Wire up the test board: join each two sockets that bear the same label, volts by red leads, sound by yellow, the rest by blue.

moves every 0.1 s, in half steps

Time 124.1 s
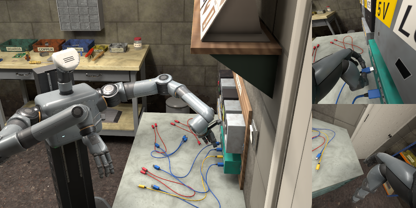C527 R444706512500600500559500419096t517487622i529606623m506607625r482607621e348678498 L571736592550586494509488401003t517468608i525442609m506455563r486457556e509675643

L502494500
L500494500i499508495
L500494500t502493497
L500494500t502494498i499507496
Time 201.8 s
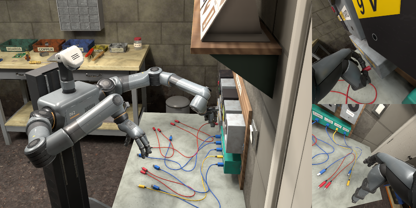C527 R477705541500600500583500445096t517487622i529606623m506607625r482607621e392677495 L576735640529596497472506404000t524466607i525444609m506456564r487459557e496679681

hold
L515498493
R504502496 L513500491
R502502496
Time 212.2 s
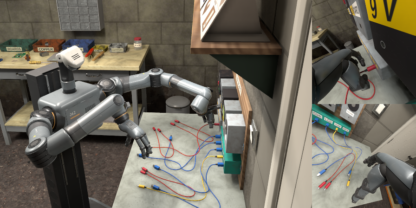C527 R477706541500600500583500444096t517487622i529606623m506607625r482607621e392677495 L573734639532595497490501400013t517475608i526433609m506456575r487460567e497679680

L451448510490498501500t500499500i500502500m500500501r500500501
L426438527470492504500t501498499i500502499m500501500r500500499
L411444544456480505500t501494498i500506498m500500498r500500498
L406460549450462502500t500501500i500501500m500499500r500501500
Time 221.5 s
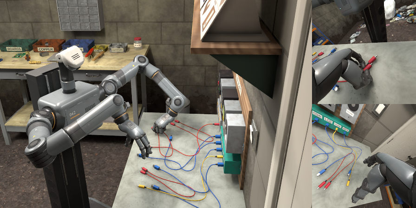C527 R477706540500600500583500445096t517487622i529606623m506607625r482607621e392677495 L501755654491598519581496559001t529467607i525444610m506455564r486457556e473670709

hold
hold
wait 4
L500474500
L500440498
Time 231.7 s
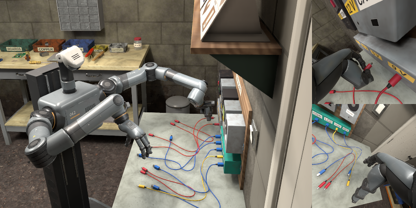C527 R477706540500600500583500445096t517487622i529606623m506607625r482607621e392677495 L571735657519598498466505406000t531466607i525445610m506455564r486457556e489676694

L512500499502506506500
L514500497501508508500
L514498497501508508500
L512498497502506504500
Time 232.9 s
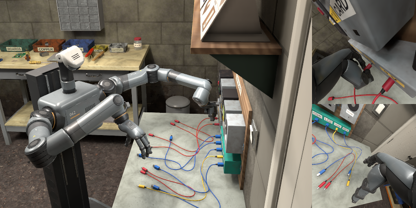C527 R477706540500600500583500445096t517487622i529606623m506607625r482607621e392677495 L576735656513599499460504409000t531467607i525445610m506455564r486457556e491678690

hold
hold
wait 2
L502500500498496494500
L506500500497492490500
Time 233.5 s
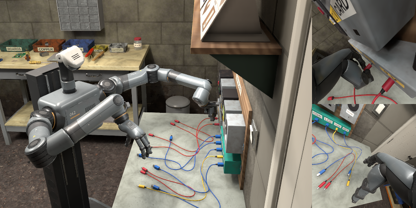C527 R477706540500600500583500445096t517487622i529606623m506607625r482607621e392677495 L576735656515599498461504408000t531467607i525445610m506455564r486457556e491678690

L508500501497490488500
L510500501497492486500
L512500501499494490500
L514500501
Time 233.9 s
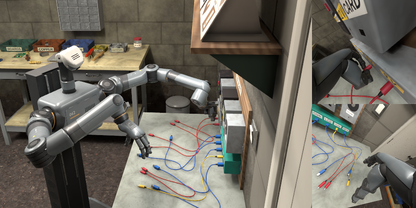C527 R477706541500600500583500445096t517487622i529606623m506607625r482607621e392677495 L577735656523597498466506406000t529467607i525445610m506455564r486457556e491678691

L514500499
L516500499500500500500
hold
hold
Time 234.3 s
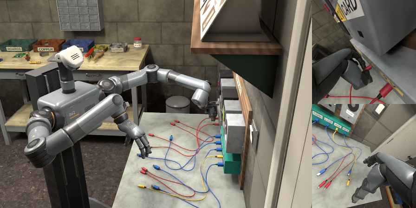C527 R477705541500600500583500445096t517487622i529606623m506607625r482607621e392677495 L578735657523597498467506406000t528467607i525445610m506455564r486457556e491678690

L508500501t502485492i499514490
L502500502t501495498i500505497
L500500502t500501500i500499500
L500500500500498500500t500501500
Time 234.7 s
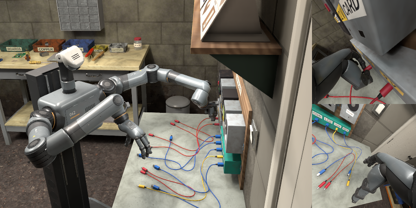C527 R477706540500600500583500445096t517487622i529606623m506607625r482607621e392677495 L578735657523597498467506406002t529468608i525444610m506455564r486457556e491678691

L492502499496488496500t500501500i500498500
L484504499493478491500t500502500i500498500
L480504499493474491500t500503500i500497499
L482504499493476491500t500503500
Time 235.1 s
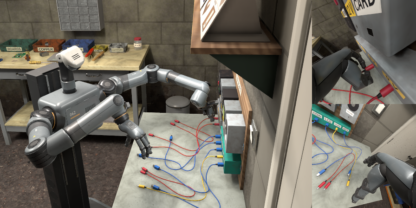C527 R477706540500600500583500444096t517487622i529606623m506607625r482607621e392677495 L575735656528596497480503402006t529471608i525441610m506455564r486457556e491678691

L488502499494484494500t496501500i500496499m500501503r500501503
Lt493498500i500498500m500500506r500502506
L500500500t492497500m500500506r500502507
Lt494498500m500500506r500501506
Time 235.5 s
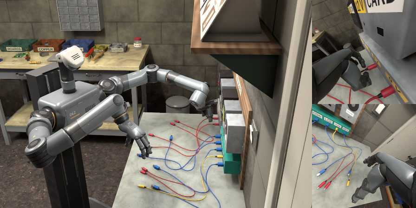C527 R477706540500600500583500445096t517487622i529606623m506607625r482607621e392677495 L574736656531595497487501401007t522470608i525438609m506455569r487459562e491678691

Lt495497500i500503500m500501506r500501505
Lt497496500i499506500
hold
Lt500497500i500506499
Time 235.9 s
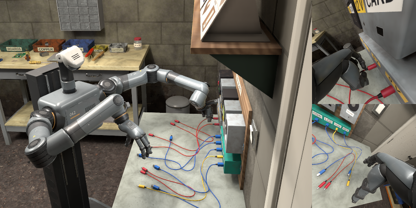C527 R477706540500600500583500445096t517487622i529606623m506607625r482607621e392677495 L574736656531595497487501401000t517466608i525443610m506456575r487460566e491678691

Lt500497500i500506499
Lt500497500i500505500
Lt500496500i500502500
Lt500495500i500499500
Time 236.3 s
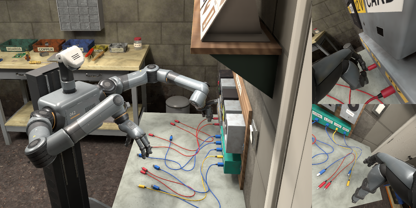C527 R477706540500600500583500445096t517487622i529606623m506607625r482607621e392677495 L574736656531595497487501401000t517464608i524447610m506456575r487460566e491678691

Lt500495499i500499499
Lt500494499
Lt500494499
Lt500496498i499504498
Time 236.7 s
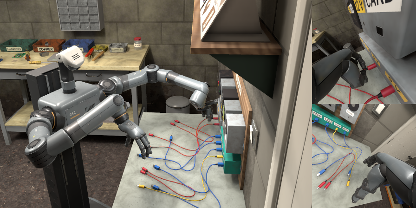C527 R477706540500600500583500445096t517487622i529606623m506607625r482607621e392677495 L574736656531595497487501401000t517460609i525445610m506456575r487460566e491678691

Lt501489493i499512493m500500497r500499498
Lt502485490i499516490r500500497
Lt502489493i499512493m500500497r500500497
Lt502488493i499512493m500500497r500500497
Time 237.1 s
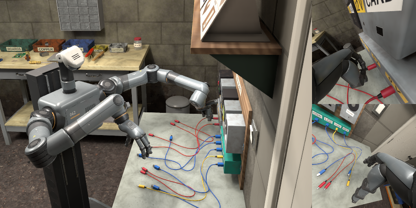C527 R477706540500600500583500445096t517487622i529606623m506607625r482607621e392677495 L574736656531595497487501401000t518459607i524447609m506456572r487460564e491678691

Lt502486492i499513491m500500497r500500497
L502500498t502485491i499515490m500500497r500500497
L504500498t503483489i499516488m500500497r500500497
L508498499t503481488i499518487m500500497
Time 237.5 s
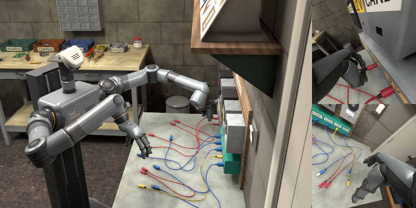C527 R477706541500600500583500445096t517487622i529606623m506607625r482607621e392677495 L574736656531595497487501401000t518459607i524448608m506456568r487460560e491679691

L512498497m500500497r500499497
L514500495i499517488m500500497
L518500495
L521502491m500499498r500499499
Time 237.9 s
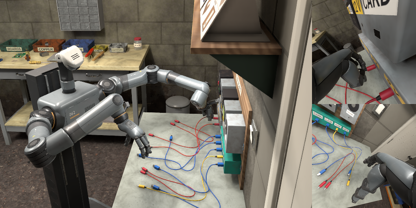C527 R477705541500600500583500445096t517487622i529606623m506607625r482607621e392677495 L575736657531595497487501401000t515457606i524449607m506456564r487459557e492679690

L523502490
R504502496 Lr500499499
hold
L517502493t506484490r500499500
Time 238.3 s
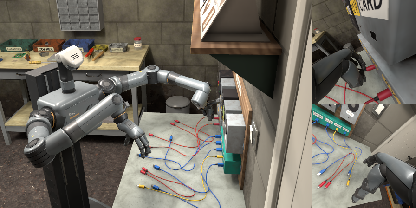C527 R476705541500600500583500445096t517487622i529606623m506607625r482607621e392677495 L576736656531595498488502401000t514457606i524449607m506455563r486458556e492679689

R506504498
Li499515489
L512502495t505491494i499509493m500500503r500501502
L508500497t503505500i500495499m500500506r500503506
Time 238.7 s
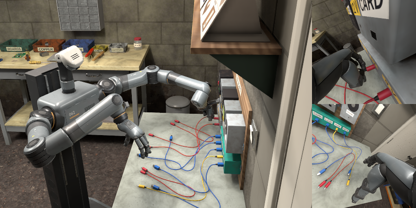C527 R476705541500600500583500445096t517487622i529606623m506607625r482607621e392677495 L576736656532595497487502401000t514458606i524449607m506455565r487458558e492679689

L506500498500500500500t501515502i501486502m500502509r500501507
R506502500 L502500502t501517502i501485502m500501508r500501506
L500500502t502516503i501486503r500500505
L496500504t502506501i500495501m500499503r500501503
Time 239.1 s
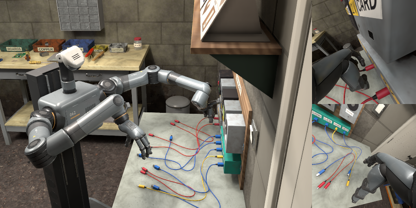C527 R477706540500600500583500444096t517487622i529606623m506607625r482607621e392677495 L577736656532595497487502401015t516476608i526432609m506457574r487459566e492679689

R500498502 Lt502500500
L498498504i500502500
hold
hold
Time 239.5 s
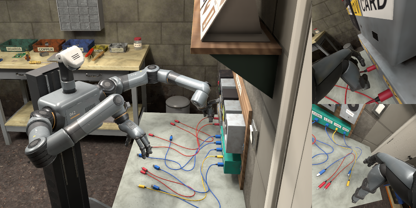C527 R477706540500600500583500444096t517487622i529606623m506607625r482607621e392677495 L576736657532595497487502401013t517474608i526433609m506456575r487460566e491679690

L500500498
R498500500
L488488497i500501500
L470466500t500498499i500504498m500500499r500500499
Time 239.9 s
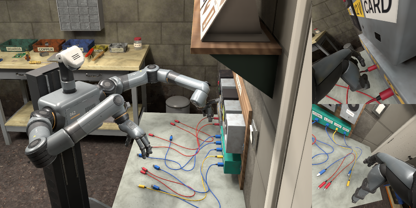C527 R477706541500600500583500445096t517487622i529606623m506607625r482607621e392677495 L574734657532595497487502401012t517474608i526434609m506456575r487460566e491678691

L443456510496488500500t500499500i500502500m500501500r500500501
L418462520486466501500t500498499i500502499r500499500
L410480528480446499500t500494498i499505498m500500497r500500498
L417500532478434496500t499500500i500501500m500499500r500501500
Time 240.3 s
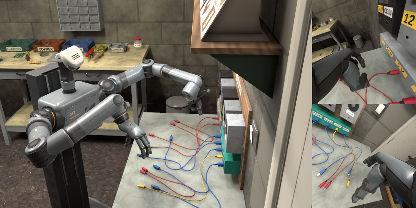C527 R477706541500600500583500445096t517487622i529606623m506607625r482607621e392677495 L557727661534594496516490402005t517470606i525439607m506456573r487460565e485673699

L434514531476428496500t500501501i500498501m500500501r500500501
L450520528478424494500
L462520525483424491500
L468518524487424491500
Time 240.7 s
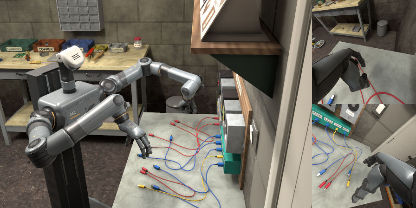C527 R477706541500600500583500445096t517487622i529606623m506607625r482607621e392677495 L548731667540592502559476423009t517472607i526436609m506457575r487459567e481671703

L470518522491424491500
L472518522494424494500e498498502
L472516520496424496500
L471512518496424498500
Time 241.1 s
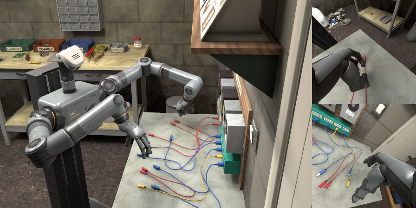C527 R477706541500600500583500445096t517487622i529606623m506607625r482607621e392677495 L541735673538590522591468475009t517472607i526436609m506457575r487459567e480671704

L471514518498424502500
R498500500 L471512516498424506500
L473512514493424512500
L475510514491426515500
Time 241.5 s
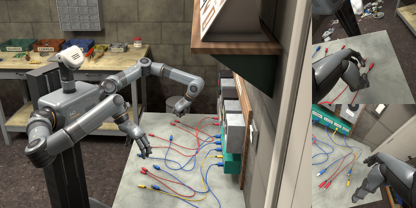C527 R477706540500600500583500445096t517487622i529606623m506607625r482607621e392677495 L534738677515593535592474530009t517472607i526436609m506457575r487459567e479673705

L477510514487428517500
L481508513481430519500
L487508511474432520500
L495510510468434522500
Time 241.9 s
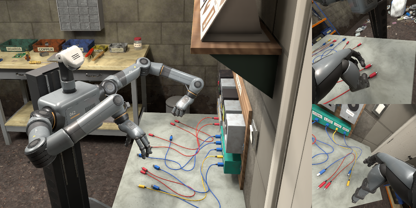C527 R477706541500600500583500445096t517487622i529606623m506607625r482607621e392677495 L530740679485597519565495576009t517472607i526436609m506457575r487459567e477673707

L501526508473448516500
L508550505485474507500
L508550499494492502500
L504526498
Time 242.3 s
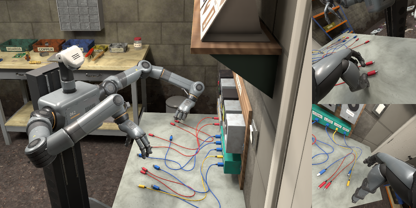C527 R477706541500600500583500445096t517487622i529606623m506607625r482607621e392677495 L531748679477597506550507586009t517472607i526436609m506457575r487459567e477678708

hold
hold
hold
L498506502502500498500
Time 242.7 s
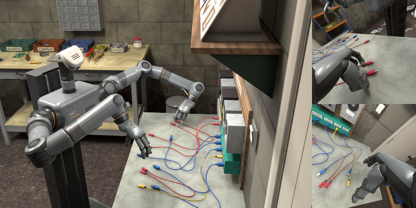C527 R477706541500600500583500445096t517487622i529606623m506607625r482607621e392677495 L531748679478597506550506586009t517472607i526436609m506457575r487459567e477678708

L496512506504500496500
L493514508504500496500
L495512508504498494500
L495514508504498494500
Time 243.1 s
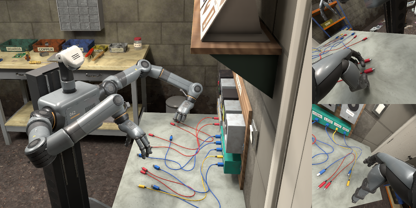C527 R477706541500600500583500445096t517487622i529606623m506607625r482607621e392677495 L530751681481598509550502587009t517472607i526436609m506457575r487459567e476677709

L495514508504500496500
hold
L498502502
hold
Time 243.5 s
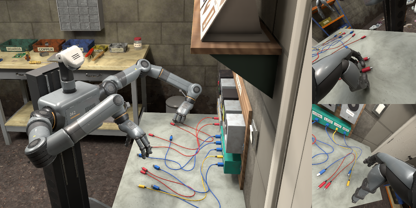C527 R477706541500600500583500445096t517487622i529606623m506607625r482607621e392677495 L530753682482598511550500587009t517472607i526436609m506457575r487459567e475676709

hold
hold
L502504500500498500500
L502510500
L500512500
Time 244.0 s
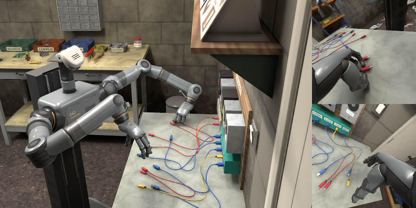C527 R477706541500600500583500445096t517487622i529606623m506607625r482607621e392677495 L530755682482598510549500587009t517472607i526436609m506457575r487459567e476677709

L500510500
hold
L500500500
hold
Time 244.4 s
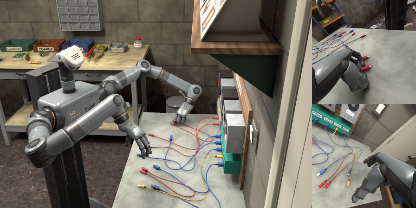C527 R477706540500600500583500445096t517487622i529606623m506607625r482607621e392677495 L530755682482598510549500587009t518472607i526436609m506457575r487459567e476677709

hold
Lt499500501
hold
hold
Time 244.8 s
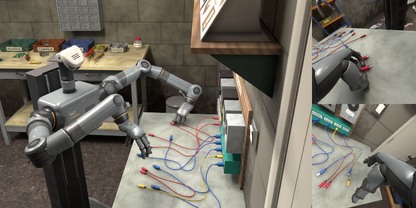C527 R477706541500600500583500445096t517487622i529606623m506607625r482607621e392677495 L530755682482598510549500587009t517471608i526436609m506457575r487459567e476677709

hold
L502500502
L506500506502500498500
L507500509504500496500
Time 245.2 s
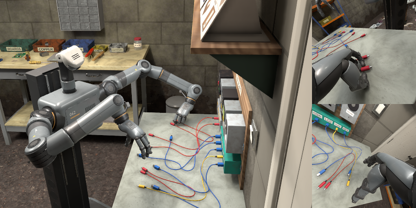C527 R477706540500600500583500445096t517487622i529606623m506607625r482607621e392677495 L530755682482598511549499587008t517471608i526436609m506457575r487459567e476677709

L506500506504500496500
hold
L498500498
hold
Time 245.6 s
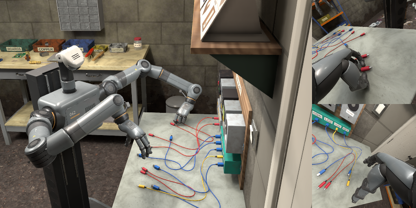C527 R477706541500600500583500445096t517487622i529606623m506607625r482607621e392677495 L531755683484598513549497587009t517471608i526436609m506457575r487459567e476677709

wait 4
L500502500
hold
Lt500500499
hold
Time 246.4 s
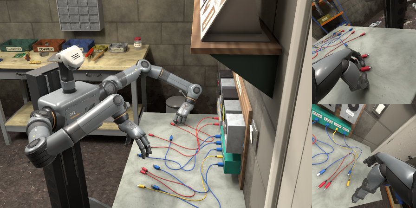C527 R477706541500600500583500445096t517487622i529606623m506607625r482607621e392677495 L531755683484598513549497587009t517471608i526436609m506457575r487459567e476677709

hold
Lt501501500
hold
Lt500500501
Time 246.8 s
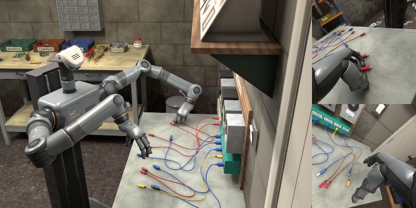C527 R477706541500600500583500445096t517487622i529606623m506607625r482607621e392677495 L531755683484598513549497587009t518472607i526436609m506457575r487459567e476677709

L498500498502506500500
L496500496502512500500
L496500494500516500500
L498500494500516500500
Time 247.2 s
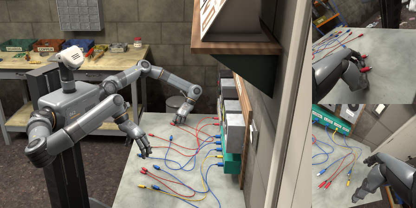C527 R477706541500600500583500445096t517487622i529606623m506607625r482607621e392677495 L530755682485598515556496583009t517472608i526436609m506457575r487459567e476677708

L498504496500512500500
L498508498
L500500500500498500500
L500498500500498502500
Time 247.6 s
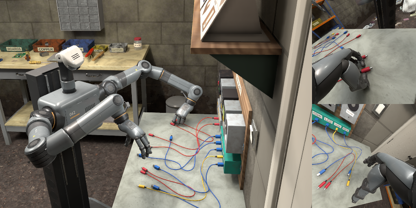C527 R477706541500600500583500445096t517487622i529606623m506607625r482607621e392677495 L530755682486598516559496580009t517471607i526436609m506457575r487459567e477678708

hold
hold
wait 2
Lt500497500i500503500
L500500498500502500500t500496500i500505500
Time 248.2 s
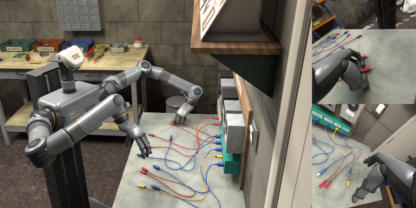C527 R477706541500600500583500445096t517487622i529606623m506607625r482607621e392677495 L530755682485598515559496580008t517471608i525436609m506457575r487459567e477678708

Lt500496500
Li500505500
Lt500498500i500505500
Lt500502500i500501500
